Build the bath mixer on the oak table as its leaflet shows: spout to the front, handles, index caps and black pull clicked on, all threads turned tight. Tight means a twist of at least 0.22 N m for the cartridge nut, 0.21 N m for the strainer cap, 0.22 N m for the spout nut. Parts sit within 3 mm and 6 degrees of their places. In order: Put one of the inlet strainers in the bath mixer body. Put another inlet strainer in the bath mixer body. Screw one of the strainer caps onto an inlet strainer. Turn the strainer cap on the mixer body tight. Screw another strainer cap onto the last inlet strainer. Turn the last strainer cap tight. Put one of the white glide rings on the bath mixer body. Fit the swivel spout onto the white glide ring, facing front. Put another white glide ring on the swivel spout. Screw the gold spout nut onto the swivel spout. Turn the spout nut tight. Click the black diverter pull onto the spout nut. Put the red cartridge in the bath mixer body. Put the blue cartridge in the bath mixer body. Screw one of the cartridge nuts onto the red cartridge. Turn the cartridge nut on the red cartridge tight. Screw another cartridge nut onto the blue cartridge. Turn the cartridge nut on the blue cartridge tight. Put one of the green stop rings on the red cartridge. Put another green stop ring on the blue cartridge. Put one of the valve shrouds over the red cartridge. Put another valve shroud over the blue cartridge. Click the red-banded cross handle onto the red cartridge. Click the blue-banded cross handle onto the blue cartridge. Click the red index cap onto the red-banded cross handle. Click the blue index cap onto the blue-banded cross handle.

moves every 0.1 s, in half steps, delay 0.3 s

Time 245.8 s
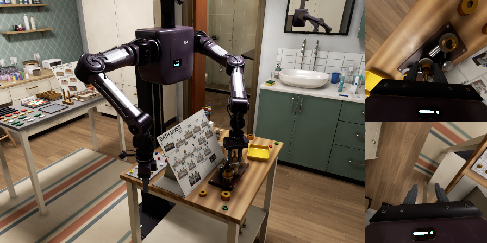C523 R460679493500600500496500600045e410557516 L561684550500600500402500478038e566578615

L500508504
L499510506
L499510503
L499508503
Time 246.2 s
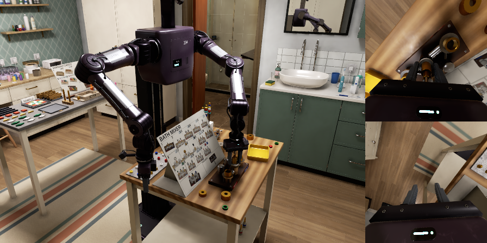C523 R460679493500600500496500600045e410557516 L561686550500600500402500478038e564579615

hold
hold
L500498504
hold
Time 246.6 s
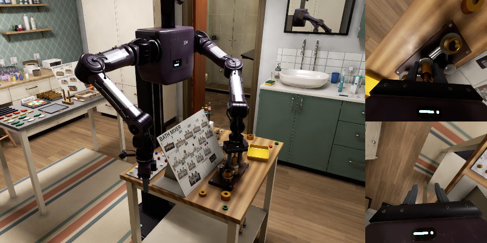C523 R460679493500600500496500600045e410557516 L561688550500600500402500478038e563580614

L500498504500500500513
hold
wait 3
L498486504
L497472507
